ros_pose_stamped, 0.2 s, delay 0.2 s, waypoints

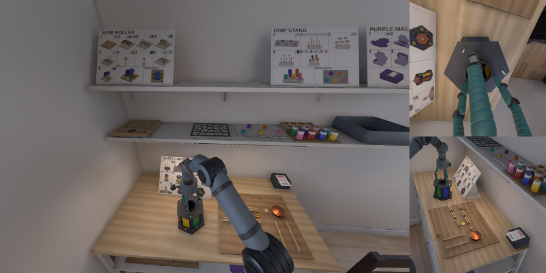R 579 293 152, 0 0 -100, -60 -80 0, 86. Base. Camera 31 173 918, 88 5 -47, 5 -100 0
pose: {position: {x: 0.5786, y: 0.2925, z: 0.1522}, orientation: {x: -0.949, y: 0.314, z: 0.002, w: 0.001}}
gripper: {position: 0.0865}
base: {forward: 0.0000, left: 0.0000, turn_left: 0.000}

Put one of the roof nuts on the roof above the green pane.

pose: {position: {x: 0.5896, y: 0.2731, z: 0.1722}, orientation: {x: -0.949, y: 0.314, z: -0.002, w: 0.002}}
gripper: {position: 0.0465}
base: {forward: -0.0002, left: -0.0004, turn_left: 0.000}
